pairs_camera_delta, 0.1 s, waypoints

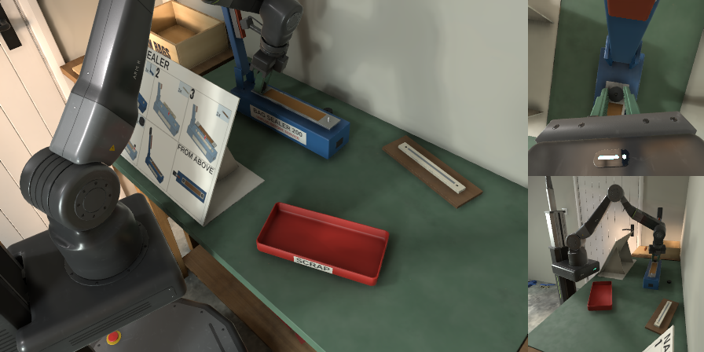R -6 -250 1149, -22 56 80, 50 -64 58, 26. Base. Camera 736, -7 -70 -71

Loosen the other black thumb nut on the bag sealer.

position x=+0 y=-1 z=+1 rotation rx=-0.9 ry=-7.7 rz=-7.8 grip=+11 | base forward=+0 left=+0 turn_left=+0.0
